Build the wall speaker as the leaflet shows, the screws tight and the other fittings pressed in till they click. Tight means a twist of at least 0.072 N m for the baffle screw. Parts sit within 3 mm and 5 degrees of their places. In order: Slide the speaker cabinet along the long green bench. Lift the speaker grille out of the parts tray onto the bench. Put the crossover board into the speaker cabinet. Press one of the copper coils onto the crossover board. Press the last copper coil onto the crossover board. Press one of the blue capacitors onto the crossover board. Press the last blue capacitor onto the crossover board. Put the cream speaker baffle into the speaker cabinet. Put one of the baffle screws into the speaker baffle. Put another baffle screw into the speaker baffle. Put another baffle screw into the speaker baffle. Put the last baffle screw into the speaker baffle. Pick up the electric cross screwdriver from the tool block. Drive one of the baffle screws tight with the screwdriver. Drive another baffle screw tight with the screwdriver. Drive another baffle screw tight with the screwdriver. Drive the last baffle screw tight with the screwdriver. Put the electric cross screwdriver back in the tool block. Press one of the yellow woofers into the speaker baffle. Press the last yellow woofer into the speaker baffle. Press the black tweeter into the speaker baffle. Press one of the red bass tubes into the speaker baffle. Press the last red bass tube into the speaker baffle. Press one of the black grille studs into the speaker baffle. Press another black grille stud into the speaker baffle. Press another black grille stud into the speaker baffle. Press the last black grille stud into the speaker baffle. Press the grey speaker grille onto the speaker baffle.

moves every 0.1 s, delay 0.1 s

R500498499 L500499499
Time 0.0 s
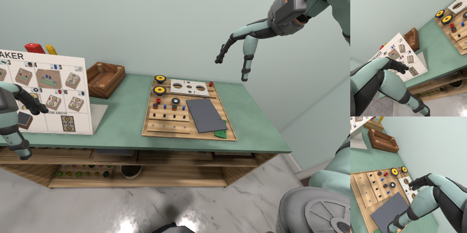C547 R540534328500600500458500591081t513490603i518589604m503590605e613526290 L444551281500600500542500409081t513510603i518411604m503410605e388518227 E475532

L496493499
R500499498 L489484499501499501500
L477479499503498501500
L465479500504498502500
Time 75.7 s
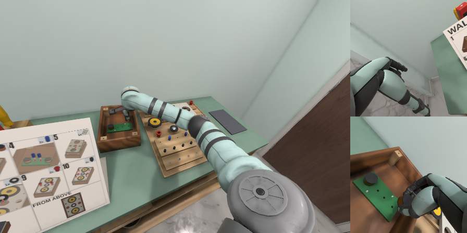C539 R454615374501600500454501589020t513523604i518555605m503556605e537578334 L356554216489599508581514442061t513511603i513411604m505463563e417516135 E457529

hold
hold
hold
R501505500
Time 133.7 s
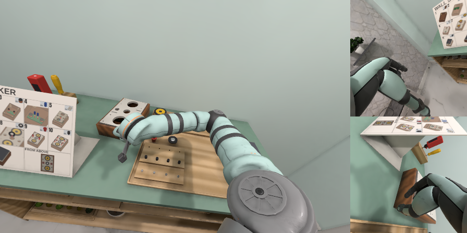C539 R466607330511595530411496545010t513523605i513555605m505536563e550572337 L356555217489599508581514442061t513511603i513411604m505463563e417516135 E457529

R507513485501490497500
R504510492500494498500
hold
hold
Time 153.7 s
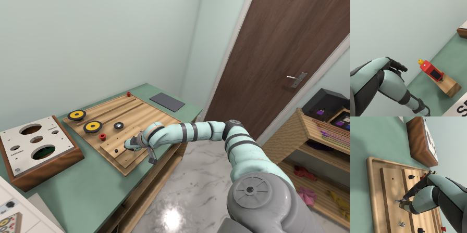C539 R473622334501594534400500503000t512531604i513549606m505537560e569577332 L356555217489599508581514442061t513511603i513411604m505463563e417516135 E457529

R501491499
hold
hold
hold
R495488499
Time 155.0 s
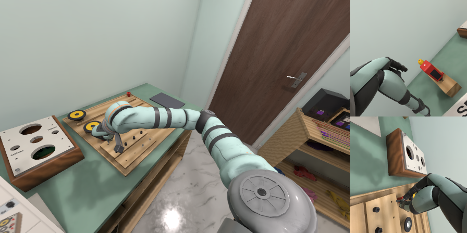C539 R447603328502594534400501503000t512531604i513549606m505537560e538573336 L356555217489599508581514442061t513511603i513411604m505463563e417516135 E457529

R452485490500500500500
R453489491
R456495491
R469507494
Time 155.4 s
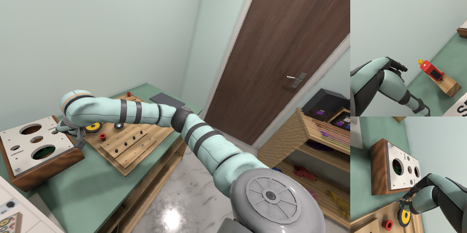C539 R425597324503594534400502504000t512531604i513549606m505537560e516569331 L356555217489599508581514442061t513511603i513411604m505463563e417516135 E457529

R484516497
R495512499
hold
hold
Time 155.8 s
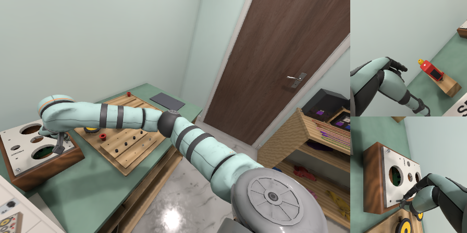C539 R416601322502594534400501503000t512531604i513549606m505537560e508571326 L356555217489599508581514442061t513511603i513411604m505463563e418516135 E457529

hold
R501502501500499503500
R502505501500499505500
R503505501500500506500
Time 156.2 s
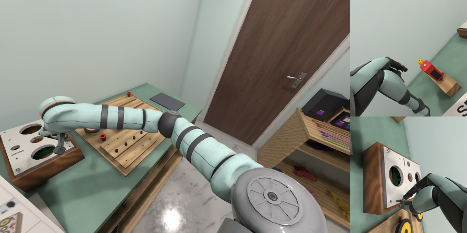C538 R415602322500594534400499503000t512531604i513549606m505537560e509572327 L356555217489599508581514442061t513511603i513411604m505463563e417516135 E457529

R502505501500500505500
R502502501500500503500
hold
R501499499
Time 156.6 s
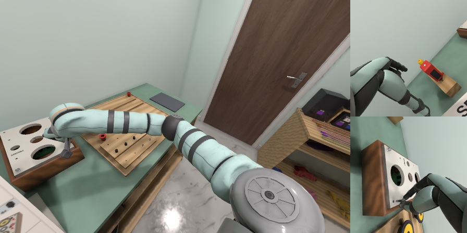C539 R415605323494594534400492503000t512531604i513549606m505537560e512576327 L356555217489599508581514442061t513511603i513411604m505463563e417516135 E457529

hold
hold
hold
R502500500
R502503500
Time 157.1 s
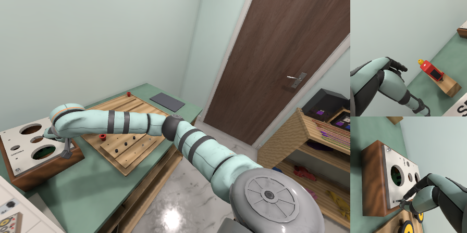C539 R415605322494594534400492503000t512531604i513549606m505537560e512576327 L356555217489599508581514442061t513511603i513411604m505463563e417516135 E457529

R501503500501500500500
R501501500
R501501500
R502501500
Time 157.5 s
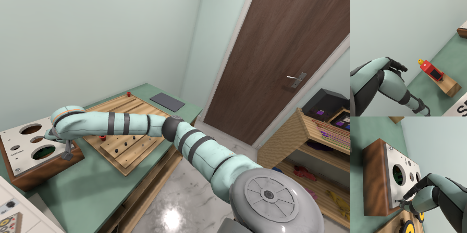C539 R415607323494594535400492503000t512531604i513549606m505537560e512577327 L356555217489599508581514442061t513511603i513411604m505463563e417516135 E457529

hold
hold
R501500500
R501501500
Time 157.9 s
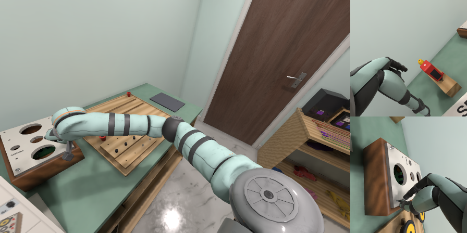C539 R415607323494594535400492503000t512531604i513549606m505537560e512577327 L356555217489599508581514442061t513511603i513411604m505463563e417516135 E457529

R501501499
R501501499
R502501500
R502501500
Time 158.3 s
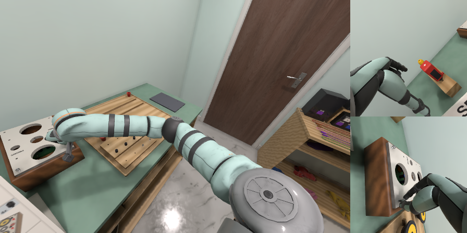C539 R415609323494594535400492503000t512531604i513549606m505537560e512578327 L356555217489599508581514442061t513511603i513411604m505463563e417516135 E457529

hold
R501499500
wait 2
Rt500502500
Rt500501500i500499500
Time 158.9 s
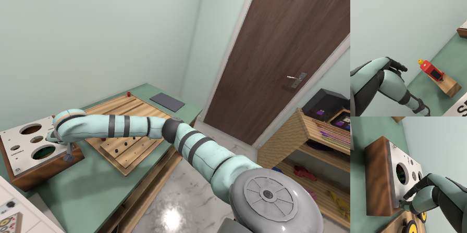C539 R415609323494594535400492503000t512531604i513549606m505537560e512578326 L356555217489599508581514442061t513511603i513411604m505463563e417516135 E457529

Rt500499500i500501500
Rt500499500i500502500
Rt500498500i500502500
Rt500497500i499503500
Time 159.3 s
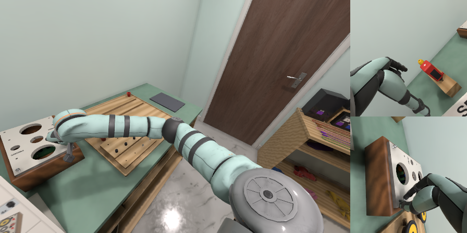C539 R415609323494594535400492503001t512530605i513550606m505537560e512578326 L356555217489599508581514442061t513511603i513411604m505463563e417516135 E457529

Rt500496500i499504500m500500501
hold
Rt501497500i500502500m500500502
hold
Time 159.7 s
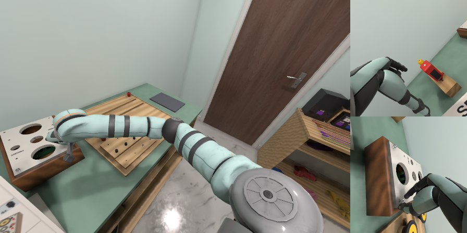C539 R415609323494594535400492503007t512526605i513554606m505537561e512578326 L356555217489599508581514442061t513511603i513411604m505463563e417516135 E457529

hold
hold
R503487500t500499500i500501500
R507477501500501500500
R522482506500503500500
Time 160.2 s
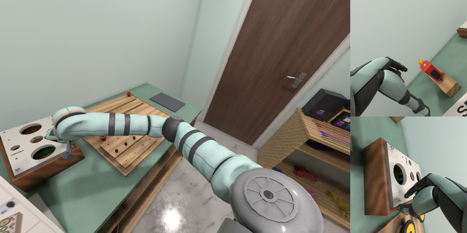C539 R416606323494594535400492503009t513524605i513555606m505537562e512577327 L356555217489599508581514442061t513511603i513411604m505463563e417516135 E457529

R538490512499505499500
R546499515499505498500
R548506515500505498500
R548509515500506498500
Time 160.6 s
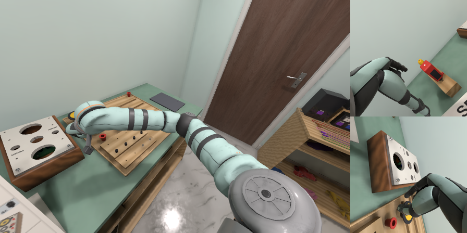C539 R432603328497594535401494509010t513524605i513555606m505537562e524575332 L356555217489599508581514442061t513511603i513411604m505463563e417516135 E457529

R548510515499506497500
R548510515499505497500
R548509515500505498500
R548509515500506498500
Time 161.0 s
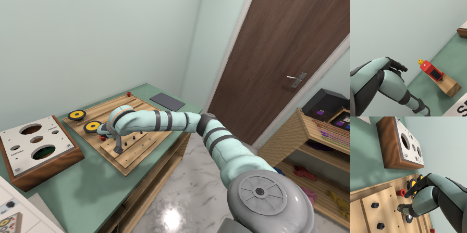C539 R453608335503594534402496517010t513524605i513555606m505537562e543576336 L356555217489599508581514442061t513511603i513411604m505463563e417516135 E457529

R548511515499506498500
R546513514499505498500
R543515513500505498500
R532517509500504498500
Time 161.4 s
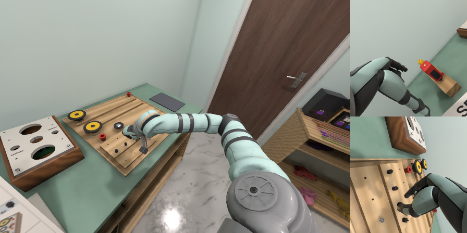C539 R473614342507594533403499526010t513524605i513555606m505537562e563573335 L356555217489599508581514442061t513511603i513411604m505463563e417516135 E457529

R519517505
R509510503500501499500
hold
hold
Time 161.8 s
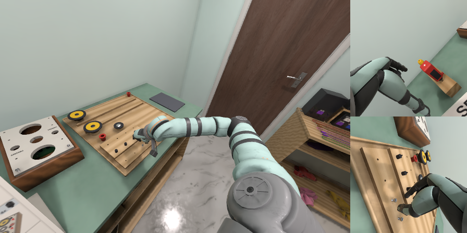C539 R480620344510594533404500528010t513524605i513555606m505537562e572572333 L356555217489599508581514442061t513511603i513411604m505463563e417516135 E457529

hold
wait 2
R500506500
R499512500500501501500
R500513500
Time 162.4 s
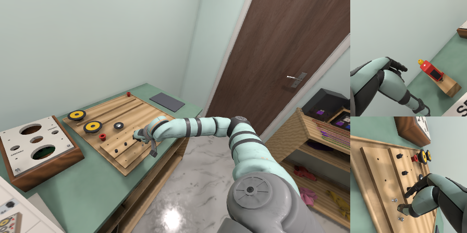C539 R480621344510594533404500528010t513524605i513555606m505537562e572573333 L356555217489599508581514442061t513511603i513411604m505463563e417516135 E457529

R500510499
R501505499
hold
R501499500
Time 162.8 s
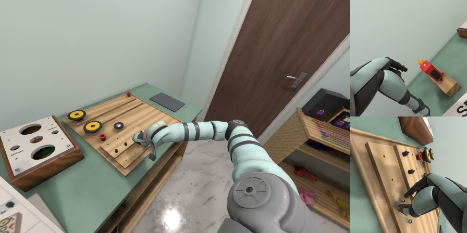C539 R480626344510594533404500529010t513524605i513555606m505537562e571576332 L356555217489599508581514442061t513511603i513411604m505463563e417516135 E457529

hold
Rt500504500i500496500
Rt500506500i500494500
Rt500506500i501494500
Rt500505500i501493500
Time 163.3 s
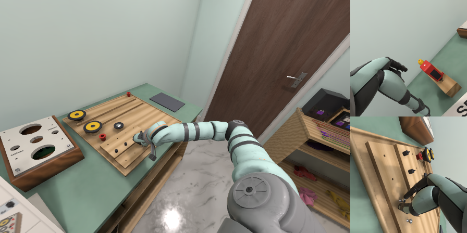C539 R480626344510594533404500529004t513528605i513551606m505537562e572576332 L356555217489599508581514442061t513511603i513411604m505463563e417516135 E457529

Rt500505500i501494500
Rt500502499i500497499
Rt500502499i500497498m500500499
hold
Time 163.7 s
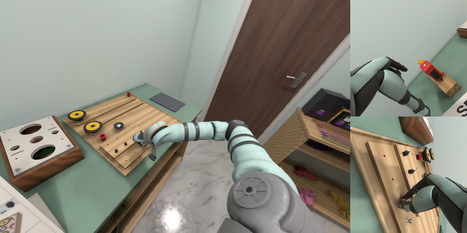C539 R480626344510594533404500529000t513530605i513548606m505537562e571576332 L356555217489599508581514442061t513511603i513411604m505463563e417516135 E457529

Rm500500498
hold
hold
R500498499
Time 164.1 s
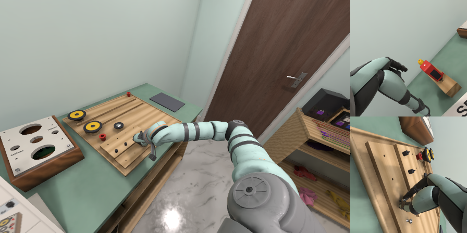C539 R480626344510594533404500529000t513529605i513548605m505537560e572576332 L356555217489599508581514442061t513511603i513411604m505463563e417516135 E457529

hold
R500496500
R500495500
R501493499e499493502
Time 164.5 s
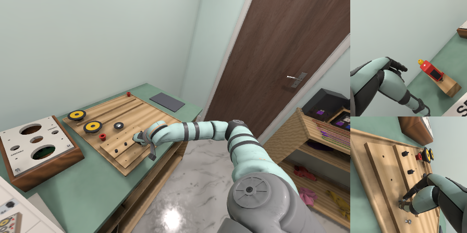C539 R480625344510594533404500529000t513529605i513548605m505537560e571576332 L356555217489599508581514442061t513511603i513411604m505463563e417516135 E457529

R501490499e499492503
R501487500
R501487500
R501491500
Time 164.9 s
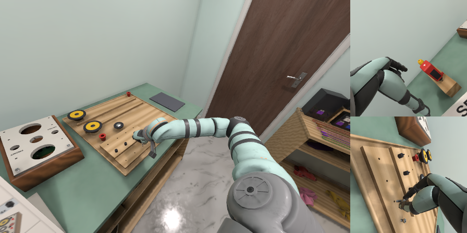C539 R480621344510594533404500529000t513529605i513548605m505537560e571573333 L356554217489599508581514442061t513511603i513411604m505463563e417516135 E457529

hold
hold
hold
R497489504
R493480511
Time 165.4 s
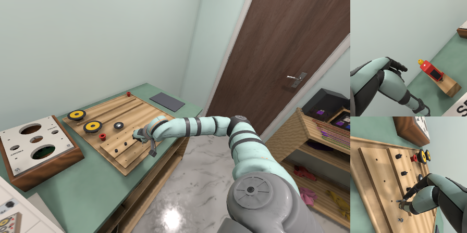C539 R480620344510594533404500529000t513529605i513548605m505537560e571572333 L356554217489599508581514442061t513511603i513411604m505463563e417516135 E457529

R487478521
R481479530
R477480536
R475482538500500500500
